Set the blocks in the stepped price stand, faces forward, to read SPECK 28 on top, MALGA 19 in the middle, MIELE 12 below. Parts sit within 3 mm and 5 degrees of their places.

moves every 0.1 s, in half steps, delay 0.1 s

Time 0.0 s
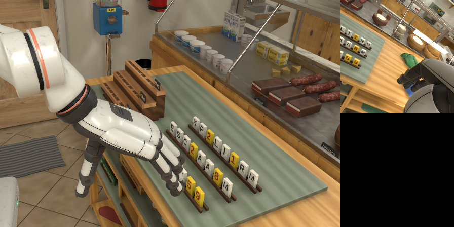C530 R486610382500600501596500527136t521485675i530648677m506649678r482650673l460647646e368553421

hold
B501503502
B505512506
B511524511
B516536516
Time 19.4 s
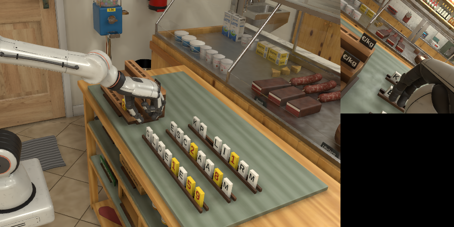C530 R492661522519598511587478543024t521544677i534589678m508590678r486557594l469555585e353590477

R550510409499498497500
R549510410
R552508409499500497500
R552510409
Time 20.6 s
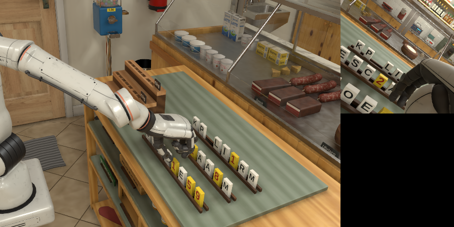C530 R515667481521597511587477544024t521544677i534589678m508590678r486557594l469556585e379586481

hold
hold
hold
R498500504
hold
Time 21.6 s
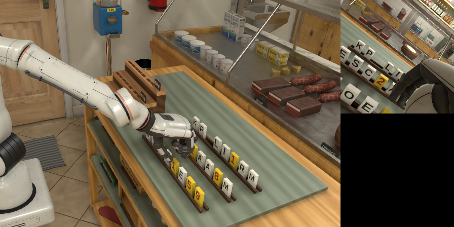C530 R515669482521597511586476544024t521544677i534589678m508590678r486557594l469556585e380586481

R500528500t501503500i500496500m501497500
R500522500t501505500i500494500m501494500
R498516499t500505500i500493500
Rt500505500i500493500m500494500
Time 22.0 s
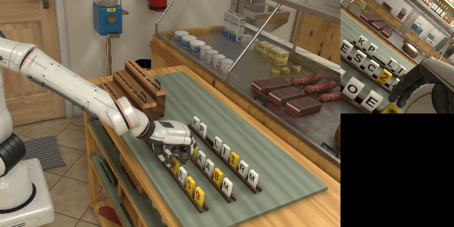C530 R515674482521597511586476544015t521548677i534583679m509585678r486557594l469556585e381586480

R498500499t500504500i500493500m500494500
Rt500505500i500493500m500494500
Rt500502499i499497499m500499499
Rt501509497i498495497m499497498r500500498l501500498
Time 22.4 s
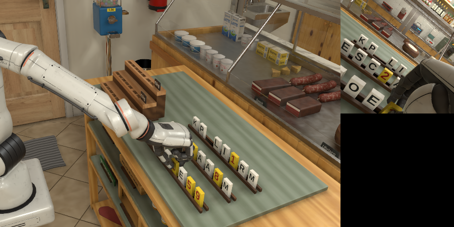C530 R515674482522597511586476544009t521549677i535579680m510580679r486557594l469556585e381586481

Rt502516494i498492496m499494496r500500496l501501496
Rt502520493i498490496m499492496r500500496
R499496502r500500496l501501496
R499478502r500500496l501501497
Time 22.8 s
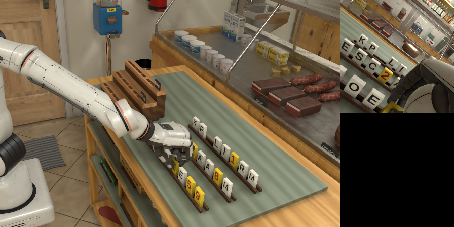C530 R515674482521597511586476544007t521551676i534579678m509580678r486557590l470557581e381586480

R499456502r500500496l501501497
R497430507i498489496r500501496l500501497
R490414517r500501496l500500497
R479410534r499501496l500501497
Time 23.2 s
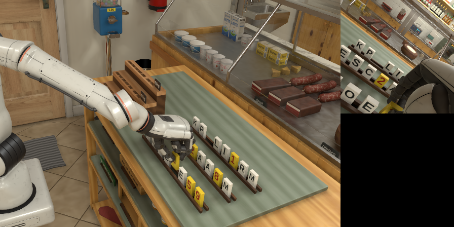C530 R514661484522597511586476544007t521551676i535578678m509580678r487558584l470558576e376586482

R469418552
R459436572r499501497l500501497
R452450583498500499500
R448466591496500500500r500502498
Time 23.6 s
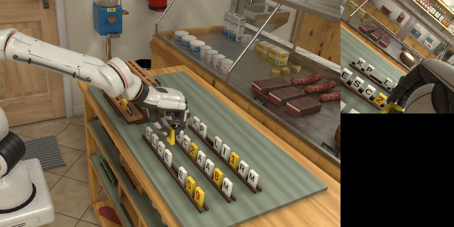C530 R507647496522597511586476544007t521551676i535578678m509580678r486558581l469559573e363587483

R447472592
R447474592497500501500
R447474592r499502499
R447476592497500501500
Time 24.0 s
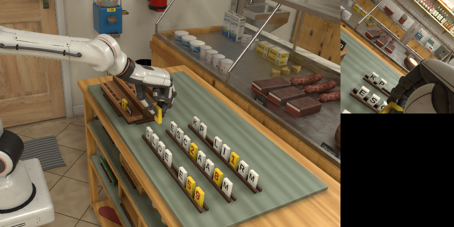C530 R495641518522597507587477544007t521551676i535578678m509580678r486560579l469559572e353590478

R447476592
R448474591499498502500
R447474592499498502500
R450476591497500501500
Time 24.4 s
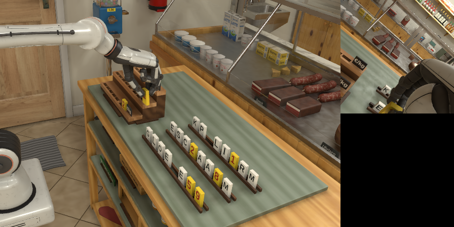C530 R483635538522597504587479545007t521551676i535578678m509580678r485561579l469559572e352591469

R449474593
R447476592499500502500
R448476591497500501500
R447484592
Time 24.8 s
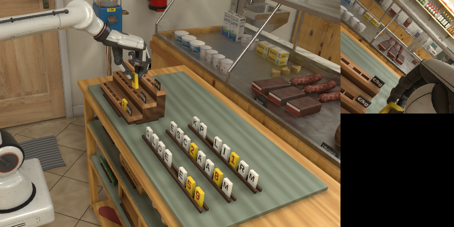C530 R472630558522597501587479545007t521551676i535578678m509580678r485561579l469559572e361589465

R448498591499498502500
R455530581497498501500
R465564565497500501500
R475588543
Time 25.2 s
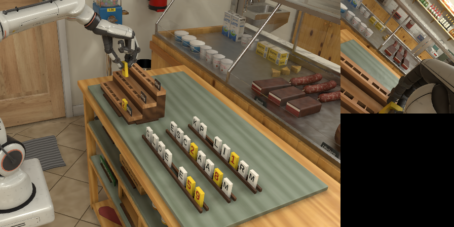C530 R463633575523597499587480545007t521551676i535578678m509580678r485561579l469559572e369587469

R484602525
R492602512
R496598505
R498576499
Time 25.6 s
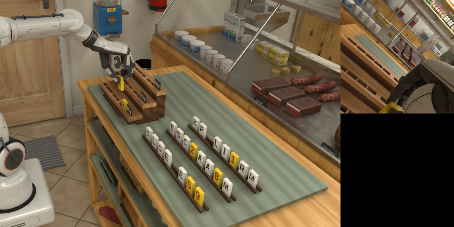C530 R460657581522598499587481545007t521551676i535578678m509580678r485561579l469559572e372587471

R499554497
R500526496
hold
R501498498
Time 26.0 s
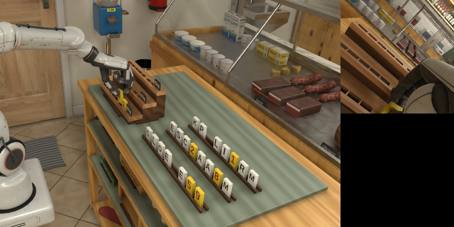C530 R460665581522598499587481545007t521551676i535578678m509580678r485561579l469559572e372587472

hold
hold
R504500495499504502500
R507504494499508502500
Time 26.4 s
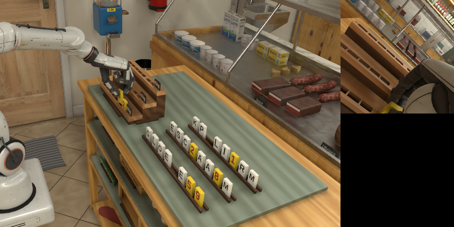C530 R460665581522598499587481545007t521551676i535578678m509580678r485561579l469559572e372587473

R504506495500506500500
R501506498
R500506500
R500506500
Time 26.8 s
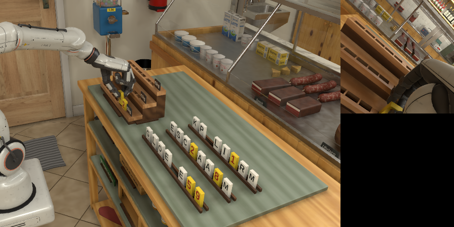C530 R461666580521598498589481542007t521551676i535578678m509580678r485561579l469559572e373587474

R500504500
R498504499504500502500
R502506492513500506500
R507508486517500510500
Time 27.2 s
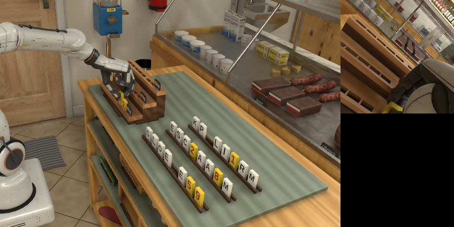C530 R461668580520598500589481542007t521551676i535578678m509580677r485561579l469559572e372587473

R505504489513500506500
hold
hold
R501498498
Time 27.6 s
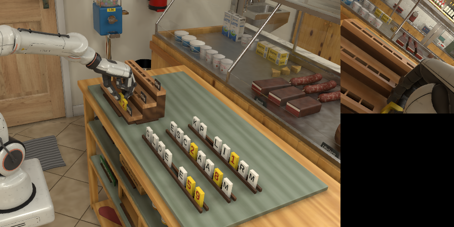C530 R461669579517598507590482540007t521551676i535578678m509580677r485561579l469559572e371587471

hold
R501498498
R502498496
Rt503519494i497489496m500493497
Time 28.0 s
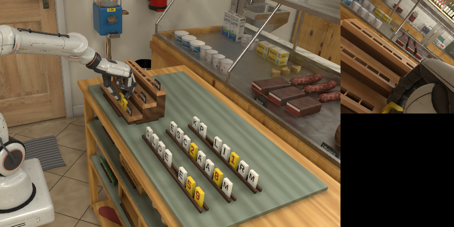C530 R461669579517598507590482540007t521551676i535578678m509580677r485561579l469559572e371587471

R502498496
hold
hold
R499506497
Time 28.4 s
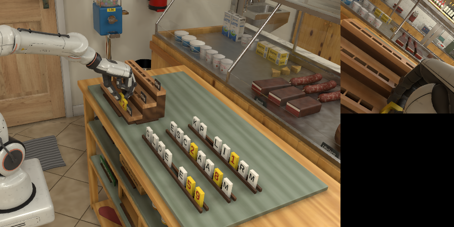C530 R462669579517598507590482540007t521551676i534578678m509580678r485561579l469559572e370587471

R499512497500502500500
R498512499
R498510499t502514496i498492497m499495498
Rt501505499i499497499m500498499l500501500
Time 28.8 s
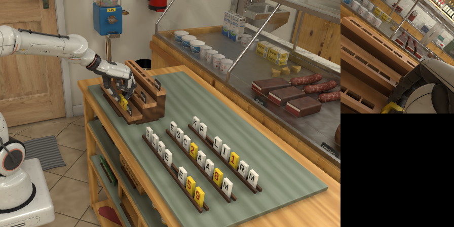C530 R461671579517598507590482539007t521551676i534578678m509580678r485561579l469559572e371587472

R499500497t500499500i500501500m500501500l500500501
Rt500499500i500502500l500499500
Rt500499500i500502500m500502500l501499500
Rt500498500i500502500m500502500l501500500
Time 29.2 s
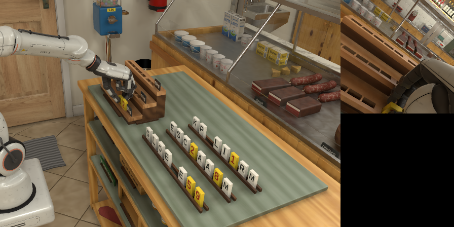C530 R461671579517598507590482539011t521549677i534581678m509582678r485561579l468559572e371587472

Rt500496500i500505500m500505500r500499502l501499502
Ri500506500l502497504
Rt501499500r500497508l501498507
Rm500504501r500498505l501499505
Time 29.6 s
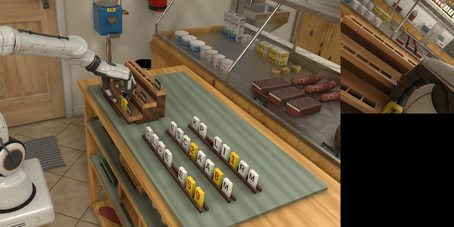C530 R461671579517598507590482539019t521545677i534586678m509584677r485559583l469556576e371587471

Ri499500500r501496506
R501498498r501497505l501500502
R499494497t500498500i500502500m499507501l501500502
R499476497m499508501r500500503l500500502
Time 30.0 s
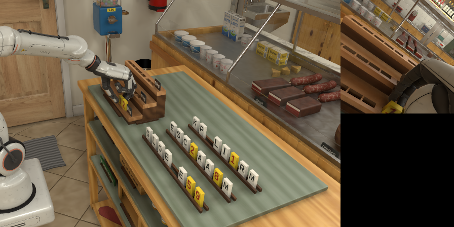C530 R461671579517598507590482539020t521545677i534587678m509586677r486555591l470556580e371587471

R503454493m500507501r500501502l500500502
R518438471500498500500i500501500m500503501l500500503
R532436447501496498500m500498500r499501502
R545454424m500497500
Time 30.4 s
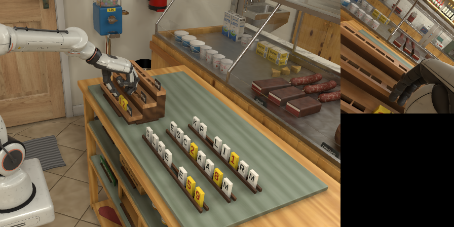C530 R465658571518598508589480541025t521544677i534589678m508591678r486556593l469556584e366588467

R555474411503498499500l501499501
R562492406501498498500
R564502411502498496500r500501500
R574508418500498496500
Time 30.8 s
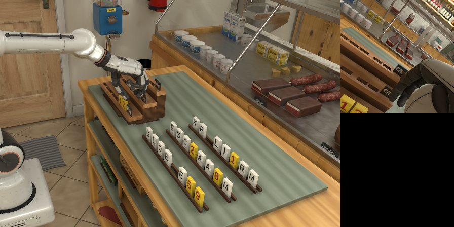C530 R477657554518598510588479542024t521544677i534589678m509590678r486556594l470555584e357590466

R583512427500498496500
R594518443
R598520458502498496500
R598526471
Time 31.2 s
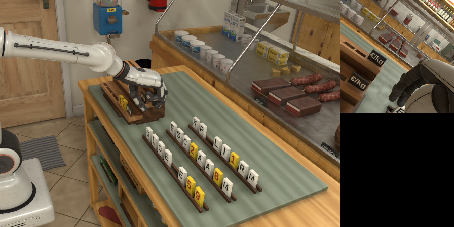C530 R499660540520597512587477544024t521544677i534589678m509590678r486557594l470555585e364587476

R596528479
R578530489
R556526493
R526514497
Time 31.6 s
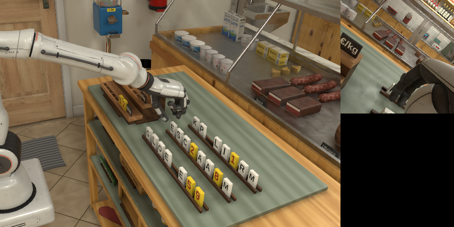C530 R514666537520597511587477544024t521544677i534589678m509590678r486557594l470555585e379586482

R506504501
hold
R496500503499500497500
hold
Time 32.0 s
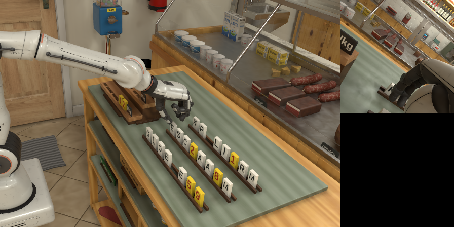C530 R515666538521597511587476544024t521544677i534589678m509590678r486557594l470555585e380586482

hold
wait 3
R497498501
hold
hold
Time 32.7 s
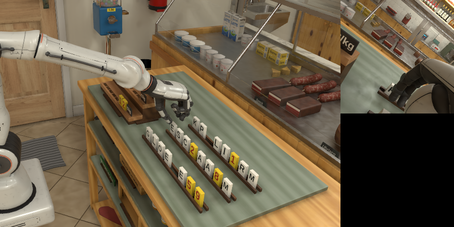C530 R515666538521597511587476544024t521544677i534589678m509590678r486557594l470555585e379586482

R498500499
hold
R498504499
R499514497
R497524496
